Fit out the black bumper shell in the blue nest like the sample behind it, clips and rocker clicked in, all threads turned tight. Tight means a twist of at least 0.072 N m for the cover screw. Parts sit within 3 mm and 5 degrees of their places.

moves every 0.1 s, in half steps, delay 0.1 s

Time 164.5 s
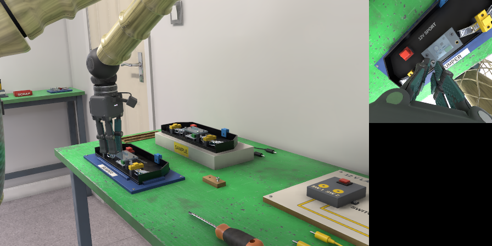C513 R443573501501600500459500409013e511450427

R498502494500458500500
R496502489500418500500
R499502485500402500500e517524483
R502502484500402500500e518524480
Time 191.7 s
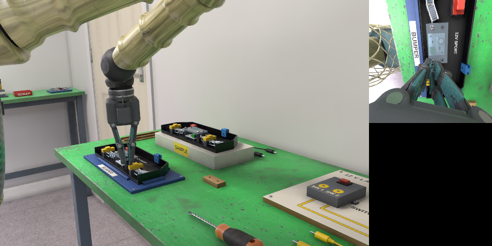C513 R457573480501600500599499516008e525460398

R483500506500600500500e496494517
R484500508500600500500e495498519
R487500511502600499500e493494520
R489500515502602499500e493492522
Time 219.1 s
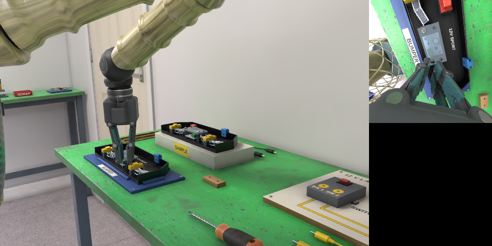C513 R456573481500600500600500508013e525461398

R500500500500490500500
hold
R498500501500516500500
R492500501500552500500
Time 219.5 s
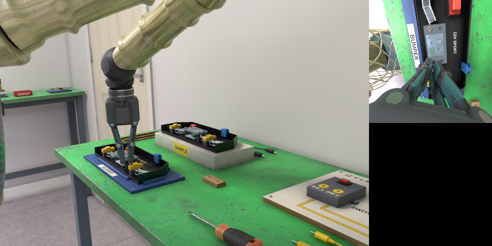C513 R457573481500600500599500516007e525461397

R485500501500584500500e495494515
R484500504500596500500e496496517
R486500508500596500500
R487500510500594500500
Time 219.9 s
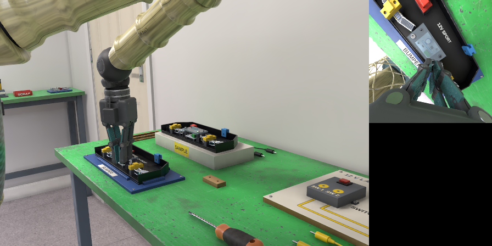C513 R454573481501600500590500457007e524460400

R489500511501588502500
R492500507501564502510
R495500504501530502505
R498500501
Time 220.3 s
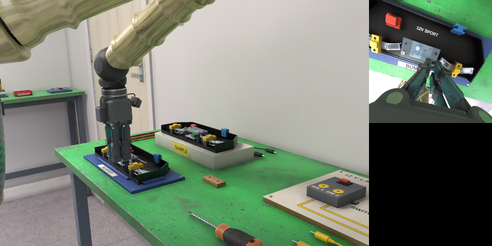C513 R452573483500600500555500417013e523458404

hold
hold
hold
R504500494499458498500e505510492
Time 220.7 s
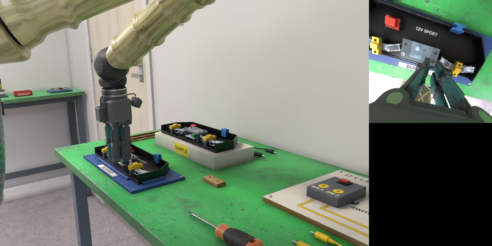C513 R452573483500600500555500416013e523458404

R509500490499416498500
R513502489500402500500
R514500492500402500500
R513500495500404500500
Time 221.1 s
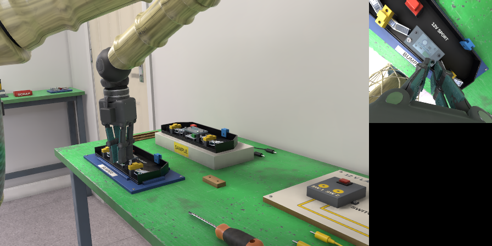C513 R454573481500600500591500459013e524459401

R515500499500412500500e505512485
R513500499499430498487e506512489
R506500500499462498500e503506497
hold
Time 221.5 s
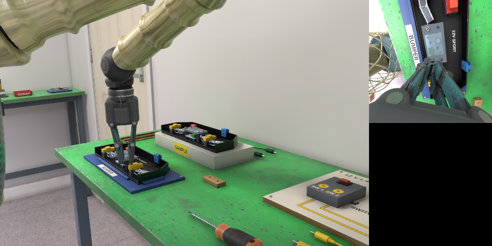C513 R457573480500600500599500516008e525461397

R499500503
R496500501500516500500
R490500502500552500500
R486500503500584500500
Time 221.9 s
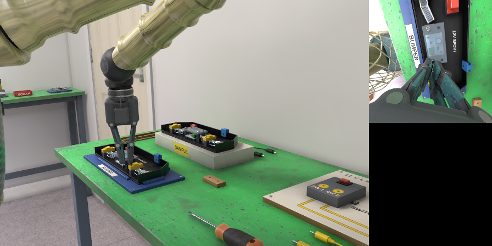C513 R456573480500600500600500508007e525461398

R484500504501596502500
R485500506501598502500e495498515
R486500508501594502500e496498517
R488500509500588500500e496496517
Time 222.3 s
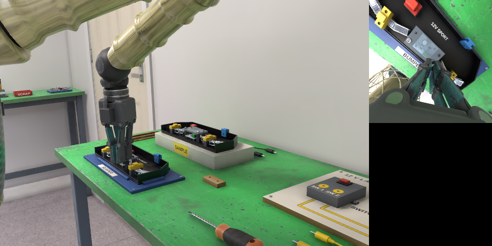C513 R453573481500600500581500442007e524459401

R493500509500564500510e496496512
R495500504500530500505e500498504
R498500501501508502500
R500502500
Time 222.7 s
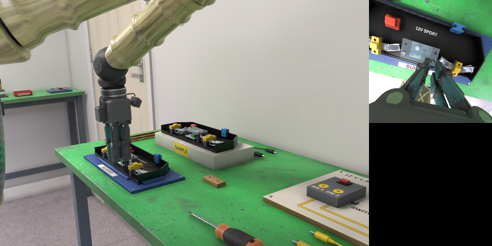C513 R452573483501600500554500416012e523458404

hold
hold
R500490500
R500478500
R496458500
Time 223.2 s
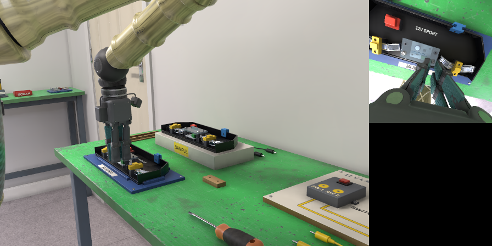C513 R452572483500600500554500416013e523458403

R491440499500500500516
R483422496
R472412494498500501530
R460404490
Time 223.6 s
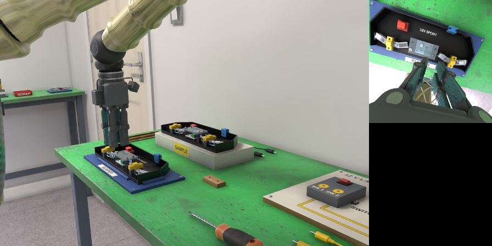C513 R450560482500600500554500416029e521451399

R453404488500500500519e475446484
R453410488e475452486
R457420489e476456488
R467440493498500501500e482468492
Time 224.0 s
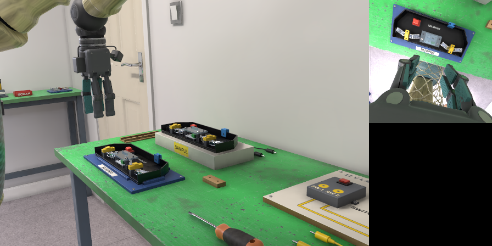C513 R441539480500600501554500416060e515438396

R479462495
R491484499
R498496501
hold
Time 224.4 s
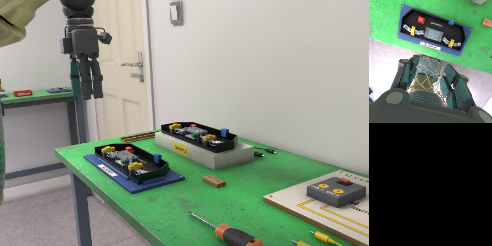C513 R436530479500600500554500416060e512433394

hold
R502512506
R506528515
R509552529
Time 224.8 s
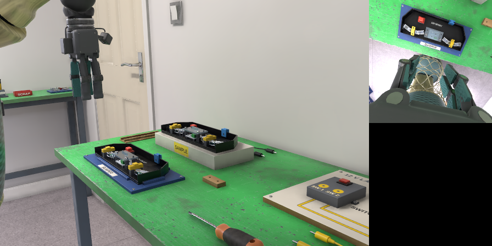C513 R436531479500600500554500416060e512434395

R513572538500498500500
R517586545e515548561
R519594548e514556565
R517594545e509554563
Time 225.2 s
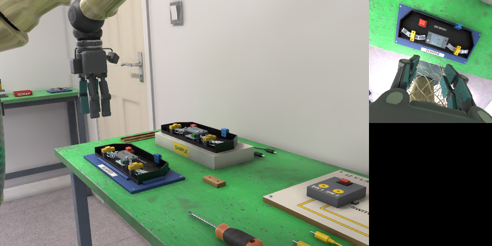C513 R439545486500600499555500416060e514441406

R514586537502498499484e508550553
R511568528e503540542
R507552519502500499469e503532529
R504532511e502520516
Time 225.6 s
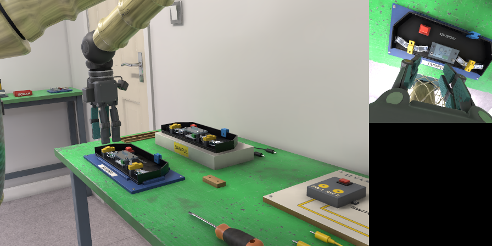C513 R442564495500600499556500417045e516452417

R503516507502500499485e500514511
R501508502
hold
hold
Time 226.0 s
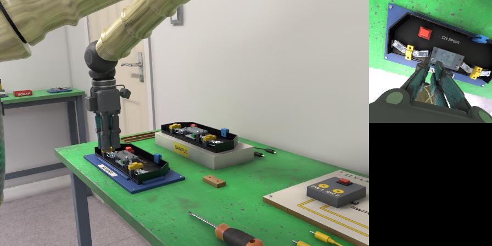C513 R443569496500600500555500417013e517455420

R500500500
R500502500
R500504500
hold
R498502501
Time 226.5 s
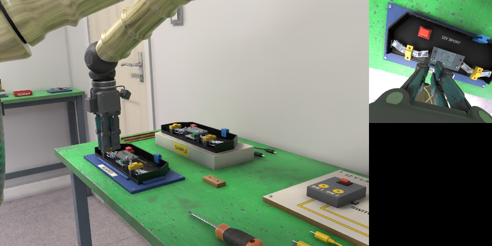C513 R443569496500600500556500417013e517455420

hold
hold
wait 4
R500506500
R502512499
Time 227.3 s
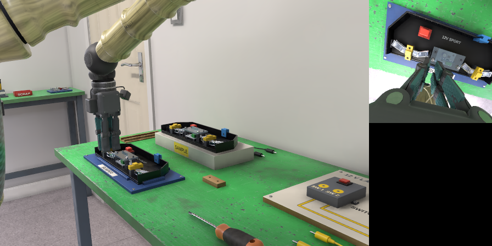C513 R443569496500600500555500417013e517455420

R500514500
R500512500
hold
R500504500
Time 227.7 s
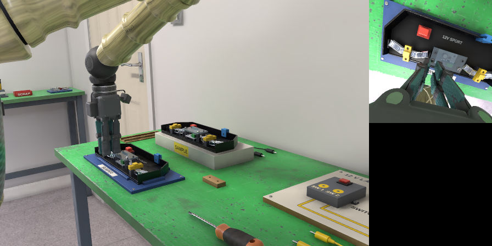C513 R443572496500600500555500417013e517457421

hold
R498500501500500500486
hold
hold
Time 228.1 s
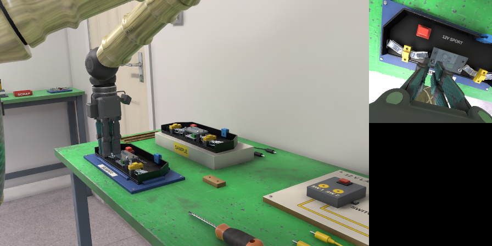C513 R443573496500600500555500417012e517457421

hold
R501500502500506500500
R498500507500542500500
R495500515500582500500
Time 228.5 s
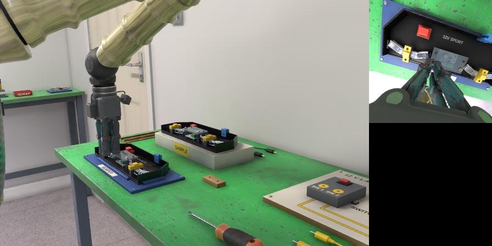C513 R443573496500600500554500416007e517457421

R496500519500602500500
R498500518500602500500e487486516
R501500515500588500500
R502500512500570500510
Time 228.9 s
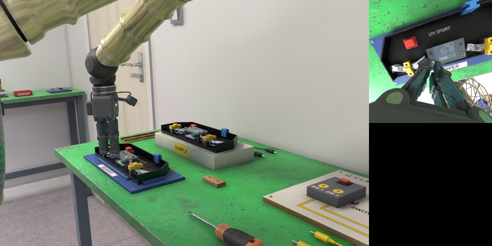C513 R442573500500600499490499401007e514454425

R502500506500542500506
hold
hold
hold
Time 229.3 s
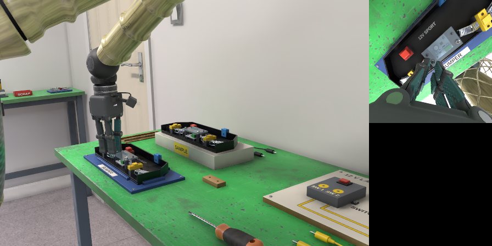C513 R443573501500600499457499409014e512452427

hold
R500490500
R500476500
R497456499
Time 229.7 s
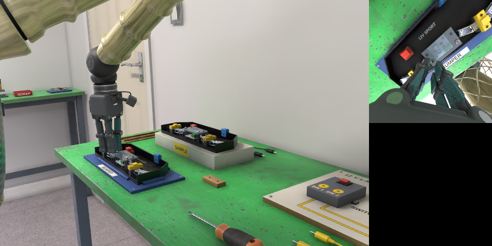C513 R443571501500600499458499409014e512451426

R493438494500500500515
R488422485e496458461
R481412473500500500529e495454453
R474406461e491448448
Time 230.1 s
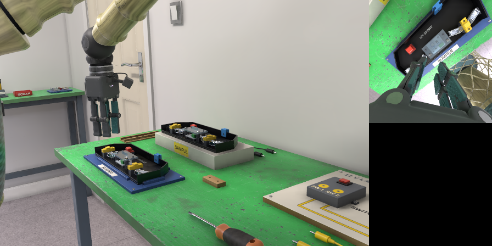C513 R441557499500600500458500409033e511444420

R470404456500500500519e487446445
R468410457
R471420460
R480442469
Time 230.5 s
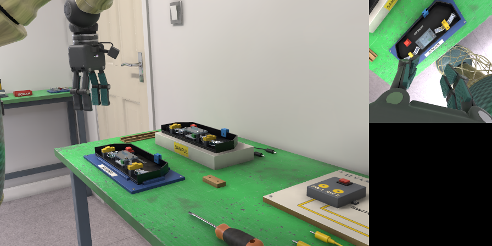C513 R435537490501600501458501409060e509433409

R486464482
R493484494
R497494499
hold
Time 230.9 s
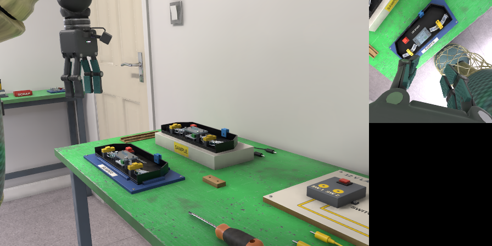C513 R432530486500600500458500409060e506428403

hold
hold
hold
hold
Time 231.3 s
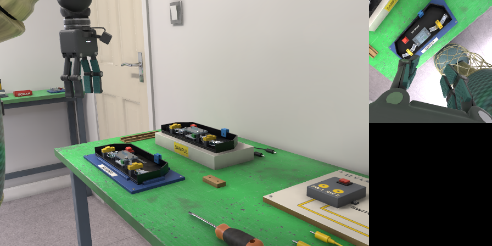C513 R432530486500600500458500409060e506428403

hold
hold
hold
hold
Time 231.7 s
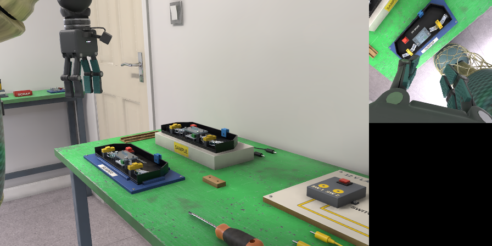C513 R432530486500600500458500409060e507428403

done
